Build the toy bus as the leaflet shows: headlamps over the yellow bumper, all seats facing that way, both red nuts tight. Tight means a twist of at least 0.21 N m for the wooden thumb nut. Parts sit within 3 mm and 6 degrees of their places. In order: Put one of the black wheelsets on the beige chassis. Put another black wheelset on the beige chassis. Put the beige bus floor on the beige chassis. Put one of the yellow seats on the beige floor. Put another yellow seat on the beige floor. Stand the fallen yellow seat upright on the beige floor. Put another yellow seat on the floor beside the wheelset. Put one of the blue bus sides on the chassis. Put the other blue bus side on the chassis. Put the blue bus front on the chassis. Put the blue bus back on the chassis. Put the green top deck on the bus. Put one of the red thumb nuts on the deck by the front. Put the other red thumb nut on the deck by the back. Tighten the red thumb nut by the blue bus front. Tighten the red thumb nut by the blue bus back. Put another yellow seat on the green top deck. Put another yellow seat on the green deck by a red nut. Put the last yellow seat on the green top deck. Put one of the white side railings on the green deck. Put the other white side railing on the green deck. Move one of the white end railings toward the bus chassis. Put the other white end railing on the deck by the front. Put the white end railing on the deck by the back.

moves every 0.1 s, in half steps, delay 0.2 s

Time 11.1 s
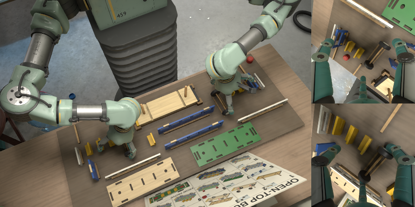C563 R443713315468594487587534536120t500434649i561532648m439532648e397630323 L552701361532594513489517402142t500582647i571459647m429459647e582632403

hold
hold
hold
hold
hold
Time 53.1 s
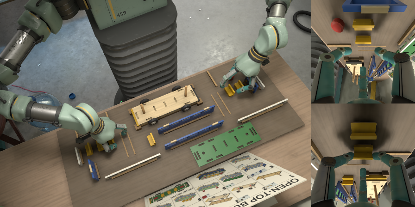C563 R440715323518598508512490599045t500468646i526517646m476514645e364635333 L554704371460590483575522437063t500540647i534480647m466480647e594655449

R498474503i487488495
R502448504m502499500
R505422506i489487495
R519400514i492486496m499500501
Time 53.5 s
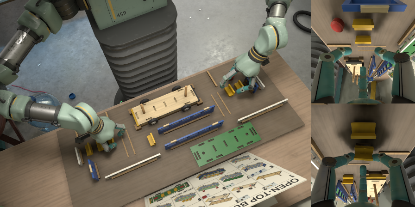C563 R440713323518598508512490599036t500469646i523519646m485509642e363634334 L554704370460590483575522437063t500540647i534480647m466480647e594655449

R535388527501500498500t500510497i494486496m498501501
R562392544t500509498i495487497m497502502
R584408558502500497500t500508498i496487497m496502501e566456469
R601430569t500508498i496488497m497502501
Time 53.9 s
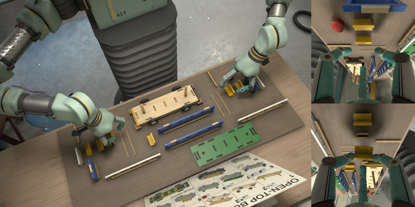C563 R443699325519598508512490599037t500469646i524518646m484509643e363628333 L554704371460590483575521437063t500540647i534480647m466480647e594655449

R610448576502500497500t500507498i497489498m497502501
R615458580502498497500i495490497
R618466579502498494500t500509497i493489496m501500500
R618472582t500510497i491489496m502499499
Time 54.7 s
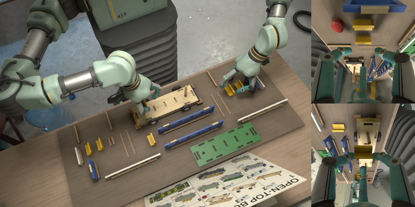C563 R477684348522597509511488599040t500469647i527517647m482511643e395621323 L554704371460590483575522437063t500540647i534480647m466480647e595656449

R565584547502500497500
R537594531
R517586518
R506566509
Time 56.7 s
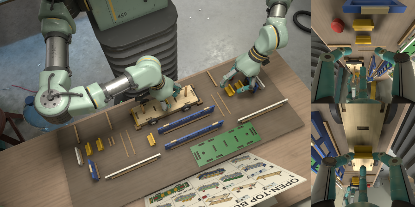C563 R493705358524596511511486598040t500469647i527516647m482510643e416638323 L554704371460590483575522437063t500540647i534480647m466480647e595656449

R505502504489500524500m501500500
R502502504492500521500
R500502503491500518500
R499502502494500515500
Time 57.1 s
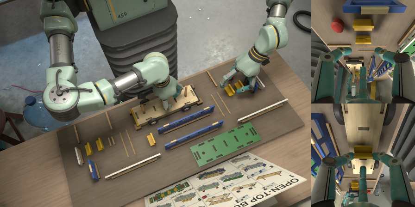C563 R494706358513599506511493599040t500469647i527516647m482510643e423634323 L554704371460590483575522437063t500540647i534480647m466480647e595656449

R499502502494500511500
R499502502
R499504502498500503500
R499504502
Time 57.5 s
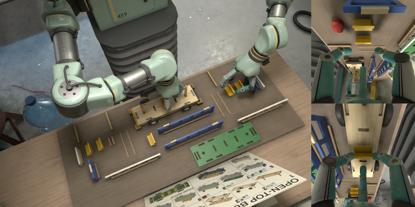C563 R494706359505600502512497599040t500469647i527516647m482510643e430632325 L554704371460590483575522437063t500540647i534480647m466480647e595656449

R499506502
R497508500
R496510502
R496510502
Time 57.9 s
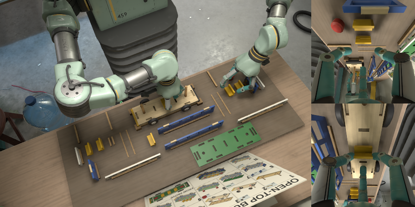C563 R494707359504600502512498599039t500469647i527516647m482510643e431632325 L554704371460590483575522437063t500540647i534480647m466480647e595656449

hold
hold
Rt500508498i493492498 L497512500
Rt500503499i498497499 L496528499
Rt500499500i501500500m499500500 L496542499
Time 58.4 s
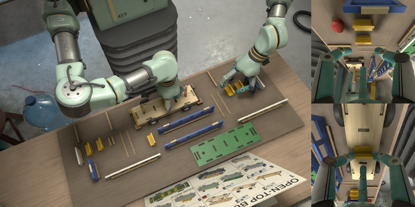C563 R494709359504600502512498599039t500469647i527516647m482510643e431633325 L554704371460590483575522437063t500540647i534480647m466480647e595656449

Rt500498500i502501500m498501500 L496548499
Rt500496500i503501500m497502500 L497542500500498500500
Rt500496500i504501500m496503501 L497532500
Rt500491500i508503500m487507502
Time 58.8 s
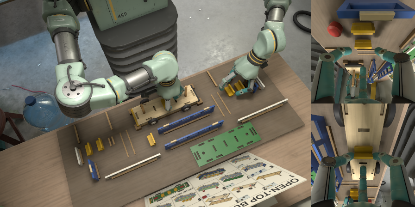C563 R494709359504600502512498599042t500467647i528518647m482511643e432633325 L554710370460590483575522437063t500540647i534480647m466480647e594659449

Rt500494500i506502500m487507503
Rm487507503 L498500503
Rm488507502
Rm489506501
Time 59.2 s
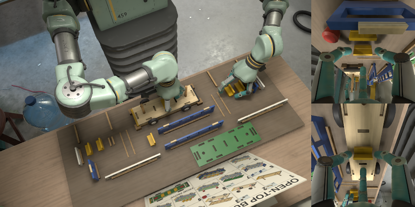C563 R493709358504600502512498599060t500459647i535520647m472516645e431633325 L554714370460590483575522438063t500540647i534480647m466480647e593661449

Rm490506500 L499498502
Rm492505500
Rm493504500
Rt500501500i499500500m495502500 Lt500499500i499501500m501501500
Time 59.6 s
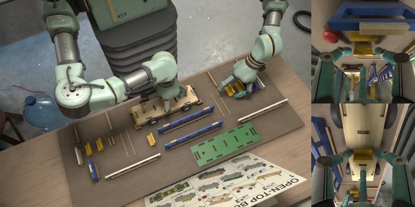C563 R493709358504600502512498599066t500459647i536520647m465521647e431633325 L554714370460590483575522438063t500540647i534480647m466480647e593661449

R502484501t500503499i496498499m503498499 Lt500491500i495503500m508505500
R502468501t500507499i491495498m510494498 Lt500489500m509505500
R498436499t500510498i488493497m514492497 Lt500495500i495503500m505503500
R492404497t500498500i503501500m498501500 Lt500496500i495503500m504502500
R469388484501500496500t500495501i507504501m493504501 Lt500497499i495503498m504502498
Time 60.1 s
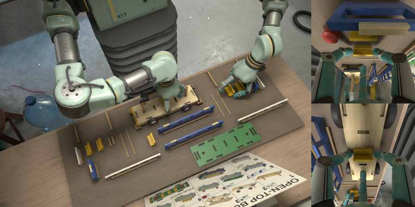C563 R493708358504600502512498599059t500462646i532519646m467519646e431632325 L554714370460590483575522438052t500533647i531482647m471483647e593661449

R437396467504500491500t500493501i509504501 Lt500492498i491506497m509505497
R407426447506500485500t500497501i504502501 Lt500488496i487509495m513507495
R385460433509500482500t500499500i501501500 Li488510495
R377492427509500482500t500501500 Lt500488496i487512495m508505497
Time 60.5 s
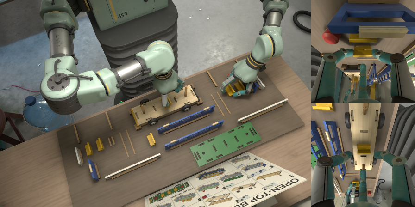C563 R491693356506600502512497599063t500460646i534520646m466520646e425623324 L554714370460590483575522438044t500531647i528482647m477487645e593661449

R373512426509500482500i499500500 Lt500489497i489513495m503502499
R373524426507500480500e311532530 Lt500490497i490512496m500500501
R373528426507502480500e315532546 Lt500492498i492511497m497498502
R373530426507502480500e327530557 L499492502t500494498i495510497m495497502
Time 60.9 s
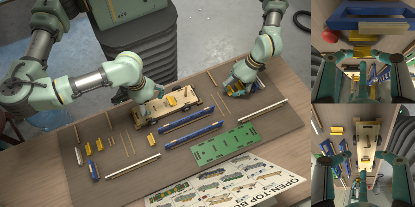C563 R473689346516598507511491599065t500460647i535520646m465520646e397623323 L553714370460590483575522438035t500529646i526481646m488493642e593661449

R373530426507502480500e345528566 L498484503t500495499i497509498m494497502
R373530426507500480500 L494462501t500496499i498507499m494497502
R373532426507500480500 L486440499
R380536430507500480500 L464424495499500502500t500494498i494508498m499500500
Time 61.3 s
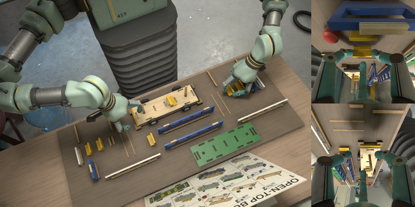C563 R454694334527596511510486598064t500460647i535520646m465520646e369628331 L554714370460590483575522438039t500530647i528482647m483490644e593660449

R391538438508502483500 L434416491499500504500t500493498m502501499
R415536450505502486500 L408416486498502506500i492509497
R441532465 L395418483497502508500t500492498i491509497m503501499
R466524482501500496500 L388422483497500508500
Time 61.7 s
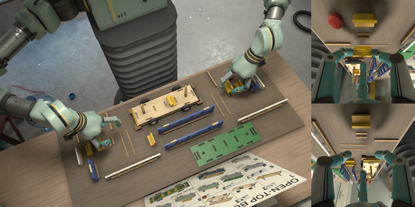C563 R434700322538591516509480598064t500460647i535520646m465520646e348633344 L547702369459590483575522438041t500530647i529483647m481489644e594657445

L386424482497500508500t500493498i492509497m501500500
R494504498 L383426482497500508500i494509497m499500500
L383426482497500508500t500495498i495508498m498499501
L379432481497500508500i496507498m497499501
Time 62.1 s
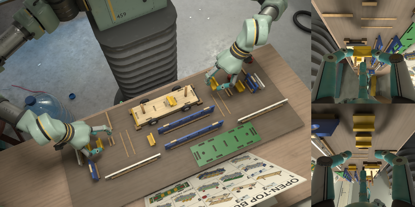C563 R428704318540590516508478597064t500460647i535520646m465520646e346634346 L532692366456588481574523437039t500530647i528482647m483490644e592658436

L376442481497500508500m497498501
L380478482497500508500i495507498m499499500
L394522485t500492498i491510497m503501499
L420568490498500506500t500490497i489511496m506503498
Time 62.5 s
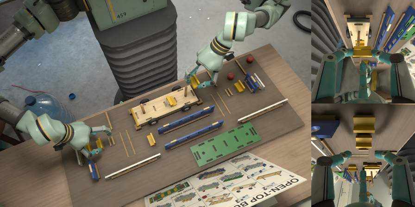C563 R428704318540590516508479597064t500460647i535520646m465520646e346634346 L514681363453586480573525437041t500530647i529483647m481489645e587658420

L449596494t500489497i488512495m506504498
R502496504 L474602501t500490497
L490594503t500492497i491511496m499500500
L498574503t500494498i494509497m496498501
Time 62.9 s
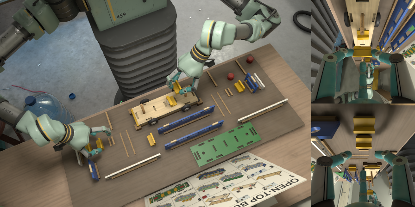C563 R428705318540590516508478597064t500460647i535520646m465520646e346634346 L499688360451585479573527437038t500529646i528483647m485491643e579666412

L500554503t500495499i496508498m494497502
L500532503t500496499i497506499m495497502
Lt500495498i495507498m498499501
Lt500494498i494508498
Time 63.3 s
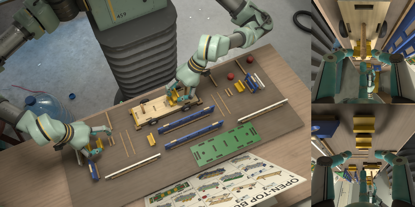C563 R428704318540590516508479597064t500460647i535520646m465520646e346634346 L498701360450584479572527436039t500530647i528483647m483490644e577674416

Lt500493498i493508497m502501499
Lt500492498i491510497m503502499
Lt500491497i490510496m504502498
Lm503501499
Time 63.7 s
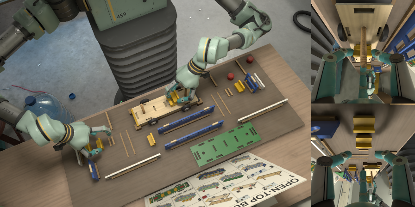C563 R428704318540590516508479597064t500460647i535520646m465520646e346634346 L498703360450584479572527437041t500530647i529483647m481489645e577675417

Lt500492498i492510497m501500500
Lt500493498i493509497m499499501
R505496504 L505498504t500494498i494509497m498499501
R506496505 Li495508498m497499501
Lt500495499m497499501
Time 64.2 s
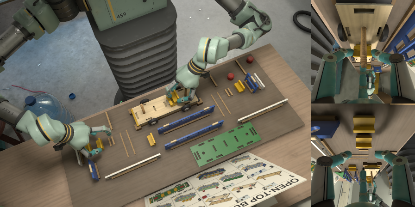C563 R428704318540590516508479597064t500460647i535520646m465520646e346634346 L498703360450584479572527437039t500530647i528483647m484490644e577675417

hold
Lt500494498i494509497m501500500
Li494508498m501500500
hold
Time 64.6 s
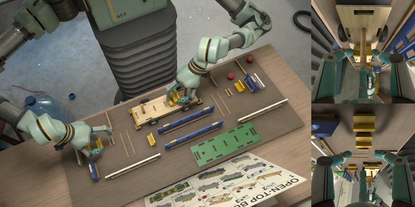C563 R428704318540590516508479597064t500460647i535520646m465520646e347634345 L498703361450584479572527437041t500530647i529483647m481489645e577675418

hold
L502502501502504497500
L503508500504506495500
L501510498504506495500
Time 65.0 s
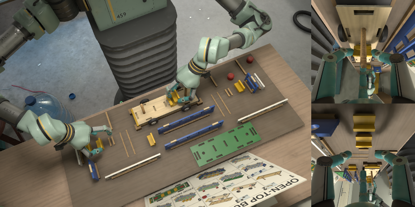C563 R428704318540590516508479597064t500460647i535520646m465520646e347634345 L498703361450584479572527437041t500530647i529483647m482489645e577675418

L500508500
L502508501
L500508503
L502510504
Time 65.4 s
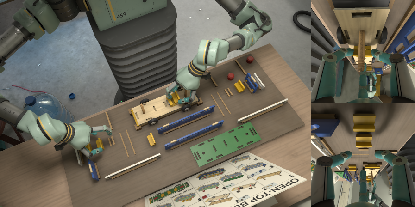C563 R428704318540590516508479597064t500460647i535520646m465520646e347634345 L498705360452586482571526435041t500530646i529483647m482489645e577674416

L500510503
L500508503
hold
Lt500494498i492509497
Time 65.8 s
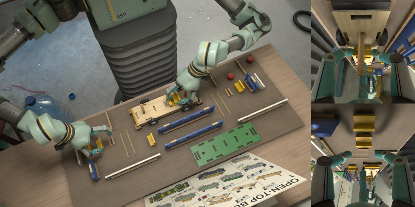C563 R428704318540590516508479597064t500460647i535520646m465520646e347634345 L499706360452586482571526435040t500530646i529483647m482489645e577675417

Lt500493498m501501499
hold
Lt500492498i491510496m502501499
Li490511496m502501499
L499496502501500498500
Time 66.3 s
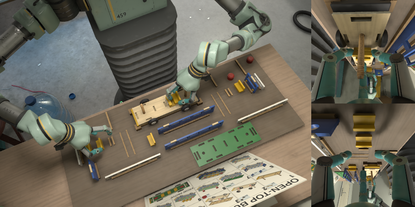C563 R428704318540590516508479597064t500460647i535520646m465520646e347634345 L499707360452586482571526435040t500530646i529483647m482490644e577675417

L499490502502500497500
L496486499507498488500i491511497
L496484499510498477500
L494486498514498468500t500492498i493510497m499500501
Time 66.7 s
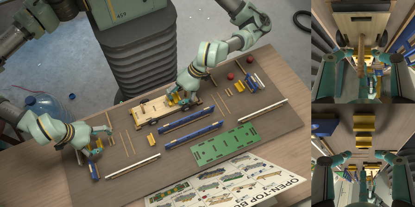C563 R428704318540590516508479597064t500460647i535520646m465520646e347634345 L499707360453586483572526435038t500530646i528483647m484491643e576674415

L493488500517496465500t500493498m499499501
L496492499514496468500i495509497m498499501
L497494500511496476500t500494499i495508498m498498501
L499496502506498485500t500495499i496507498m497498501
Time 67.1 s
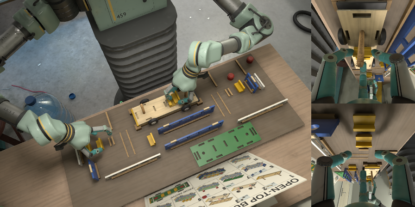C563 R428704318540590516508479597064t500460647i535520646m465520646e347634345 L498705360465593488575520437039t500530647i528483647m483490644e574669406

hold
Lt500495498i496506498m498499500
Lt500496498m498499500
Lt500495498
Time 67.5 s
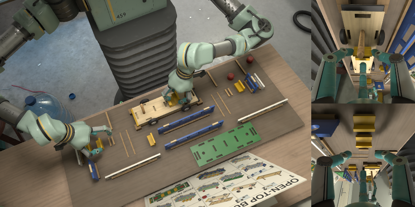C563 R428704318540590516508478597064t500460647i535520646m465520646e347634345 L498705360475597492578515440042t500530647i529483647m481489645e571664399

Lt500493498i492508497m502501499
Lt500489496i487510495m507504497
L503498502497502508500t500488496i485512494m509505496
L505500504492502517500
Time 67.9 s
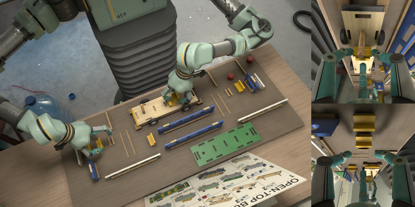C563 R428704318540590516508479597064t500460647i535520646m465520646e347634345 L498705360476597492578515440043t500530646i529483647m480488645e571664399

L506502505492502521500i488514495m503502499
L505502506490502520500t500490497i491514496m499500501
L504504505t500491498i493513497m497499502
L502504504496500509500t500492498i494512497m496498502
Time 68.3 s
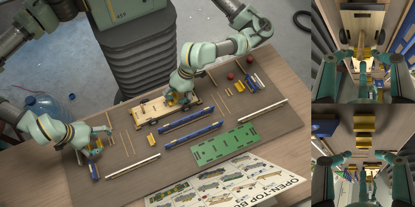C563 R428704318540590516508478597064t500460647i535520646m465520646e347634345 L498705360468594490576519438034t500529646i526482646m488493641e573668405

L500506503t500493498i495510497m496498502
L500506503t500495498i496508498m495497502
L500508503500500500500i497507499m495497502
L502510501
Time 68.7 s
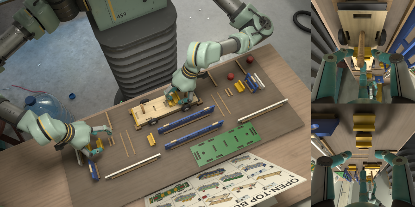C563 R428704318540590516508479597064t500460647i535520646m465520646e347634345 L498706360464592487575521438038t500530647i528483647m484491643e574669407

Lt500493498i493508497m501500500
Lt500492498i489511496m505503498
Lt500491497i487511494m506504497
Li489511496m504502498
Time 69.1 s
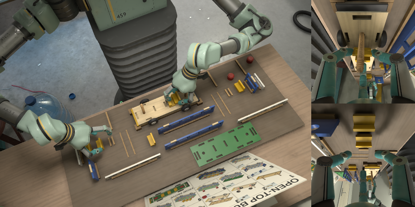C563 R428704318540590516508479597064t500460647i535520646m465520646e347634345 L498708360464592488575521438042t500529646i530483647m480489645e574670408

Lt500493498i491510496m501500500
Li493510497m499499501
Lm498499501
L500496503502500494500t500493498i494510497
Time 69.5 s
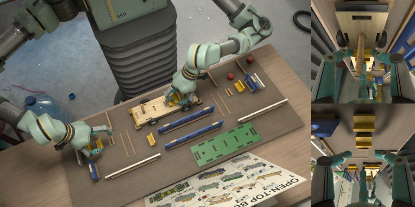C563 R428704318540590516508479597064t500460647i535520646m465520646e347634345 L498708360464592488575521438036t500529646i527482646m485491643e574670408

L499492502504498488500t500494499i494510498m498499501
L499490502507498480500i495510498
L499490502510496477500
L499492502509496474500t500494498i495508498m498499500
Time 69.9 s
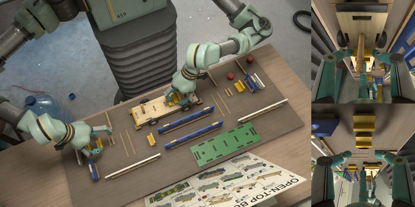C563 R428704318540590516508479597064t500460647i535520646m465520646e347634345 L498707360467594489576519438039t500530647i528483647m483490644e573668405

L499494502509496474500t500495498i495506498m497498500
L499498502507498480500t500496499i496505499m496498501
L500500503t500495498i495506498m498499501
L500504503t500492498i491508497m503502500
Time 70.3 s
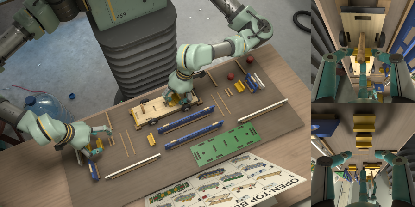C563 R428704318540590516508478597064t500460647i535520646m465520646e347634345 L498707360479597492579513440041t500530647i529483647m482489644e570664399

L502506504t500491497i489510496m506503498
L500508503t500491497i488510496
L499512502i491510496m502501499
Lt500493498i493510497m498499501
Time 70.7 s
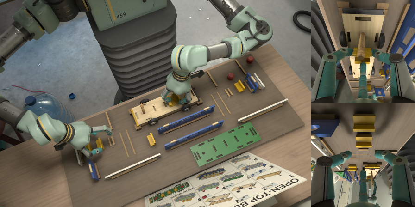C563 R428704318540590516508479597064t500460647i535520646m465520646e347634345 L498707360483598494580510441040t500530647i529483647m481489644e569662396

Lt500494498i494510497m495497503
hold
Lt500493498i494511497
Lt500492497i492512496m496498503
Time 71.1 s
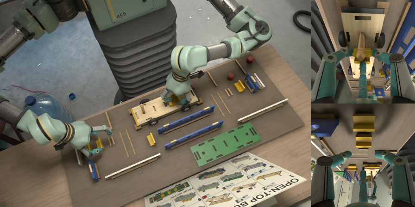C563 R428704318540590516508479597064t500460647i535520646m465520646e347634345 L498708359483598494580510441038t500530647i528482647m485491642e568663396

Lt500491497
Li491513495
L500502503t500490497i490513495m497499503
L500496503i490514495
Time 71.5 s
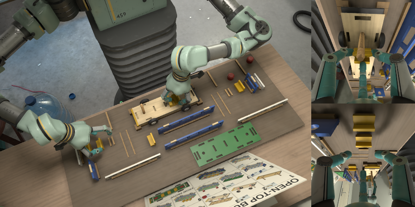C563 R428704318540590516508479597064t500460647i535520646m465520646e347634345 L498708359483598494580510441038t500530646i529483647m485490642e568663396

L500490503
L500486503
L500486503i491512496m496498502
Lt500491497i491510496m501501499
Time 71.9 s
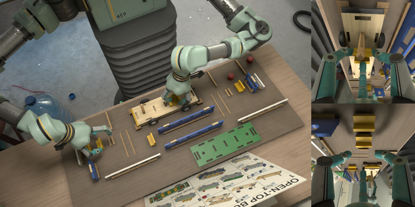C563 R428704318540590516508478597064t500460647i535520646m465520646e347634345 L498707359483598494580510441038t500530646i529483647m484490643e568662396

Lt500492498i492509497m501501499
hold
hold
L504498505496502509500
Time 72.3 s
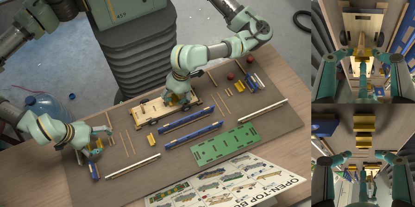C563 R428704318540590516508478597064t500460647i535520646m465520646e347634345 L498706359484598495580510441039t500530646i529483647m483490644e568661395

L505500506494504518500t500493498i493508498m499499501
L507500508492504521500
L507502508493504520500t500494498i494507498m498499501
L505502506495504514500
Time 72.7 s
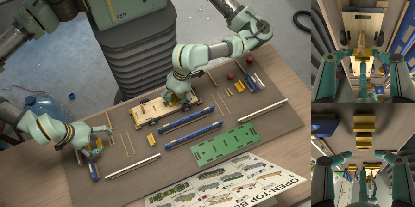C563 R428704318540590516508478597064t500460647i535520646m465520646e347634345 L498706359480598493579512440040t500530647i529483647m483490644e570662397

L502504504497502508500t500495498i495506498m498499500
L500506503
L499508502i494506498
L497508500t500492497i491509496m503501499
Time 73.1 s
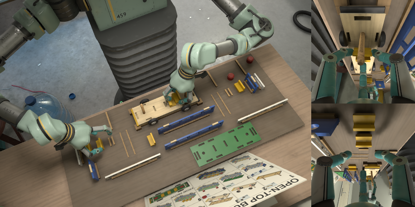C563 R428704318540590516508479597064t500460647i535520646m465520646e347634345 L498706360472595491577517438041t500530647i529483647m481489645e572666403

L497508500t500489497i488511495m506503498
L497504500t500488496i487512494m507504497
Li487513495
Lt500490497i489513496m502501500
